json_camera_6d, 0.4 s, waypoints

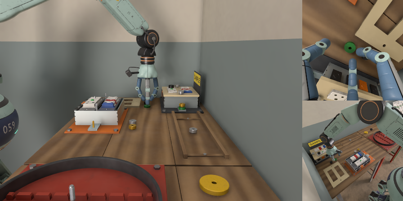R -16 -10 1000, -1 97 24, -3 -24 97, 46, tips 0 -58 147, 15 9 147, -15 9 147. Base. Camera 271, 0 -97 -24
{"arm": {"position": [-0.016, -0.010, 1.000], "rotation": [-1.000, -0.001, -0.027, -0.026, -0.237, 0.971], "gripper": 0.046, "thumb": [0.000, -0.058, 0.147], "index": [0.015, 0.009, 0.147], "middle": [-0.015, 0.009, 0.147]}, "base": [0.000, 0.000, 0.000]}

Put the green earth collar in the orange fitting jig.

{"arm": {"position": [-0.018, 0.008, 1.009], "rotation": [-1.000, -0.001, -0.021, -0.021, -0.237, 0.971], "gripper": 0.046, "thumb": [0.000, -0.058, 0.147], "index": [0.015, 0.008, 0.147], "middle": [-0.015, 0.009, 0.147]}, "base": [0.000, 0.000, 0.000]}
